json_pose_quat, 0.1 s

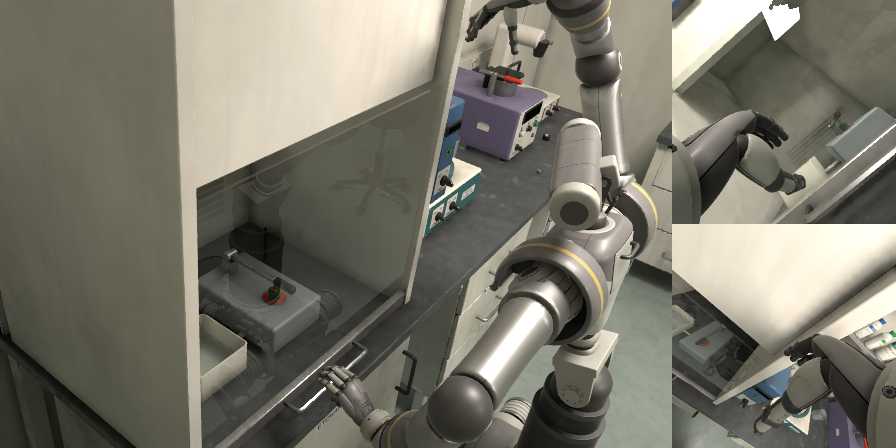R 430 -33 736, 0 0 -100, 100 0 0, 81, tips 13 -10 103, 18 89 104, 3 90 105, -11 90 102, -24 88 86. L 424 402 110, 88 -11 -46, -46 9 -89, 50, tips 12 -8 105, 18 -71 106, 3 -70 105, -10 -71 102, -23 -72 92. Camera -70 1201 1111, 46 -70 -54, -79 -60 10
{"right": {"position": [0.430, -0.033, 0.736], "rotation": [0.001, -0.708, -0.707, 0.000], "gripper": 0.081, "thumb": [0.013, -0.010, 0.103], "index": [0.018, 0.089, 0.104], "middle": [0.003, 0.090, 0.105], "ring": [-0.011, 0.090, 0.102], "little": [-0.024, 0.088, 0.086]}, "left": {"position": [0.424, 0.402, 0.110], "rotation": [0.349, -0.557, 0.649, -0.383], "gripper": 0.050, "thumb": [0.012, -0.008, 0.105], "index": [0.018, -0.071, 0.106], "middle": [0.003, -0.070, 0.105], "ring": [-0.010, -0.071, 0.102], "little": [-0.023, -0.072, 0.092]}}

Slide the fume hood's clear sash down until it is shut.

{"done": true}
